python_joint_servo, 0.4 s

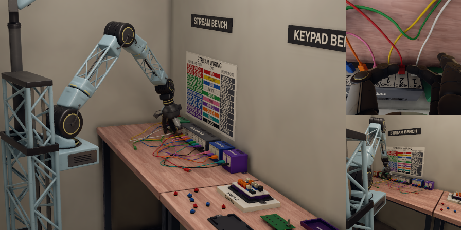R joints -11 38 5 97 -19 32 -47, 804 167 47, 26 -5 -96, 22 97 1, 16, tips 0 -22 159, 30 95 176, 0 18 161, -30 94 176. Torso joints 469. Base. Camera -899 -2158 818, 57 79 -23, 81 -58 1
arm.servo_j([-0.196, 0.672, 0.093, 1.697, -0.338, 0.560, -0.814])
arm.gripper.move(0.016)
arm.move_thumb(0.000, -0.022, 0.159)
arm.move_index(0.030, 0.095, 0.176)
arm.move_middle(0.000, 0.018, 0.161)
arm.move_ring(-0.030, 0.094, 0.176)
torso.move(0.469)
base.move(0.000, 0.000, 0.000)

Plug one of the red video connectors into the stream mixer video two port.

arm.servo_j([-0.160, 0.681, 0.132, 1.682, -0.305, 0.598, -0.852])
arm.gripper.move(0.018)
arm.move_thumb(0.000, -0.023, 0.159)
arm.move_index(0.030, 0.103, 0.172)
arm.move_middle(0.000, 0.019, 0.161)
arm.move_ring(-0.030, 0.102, 0.172)
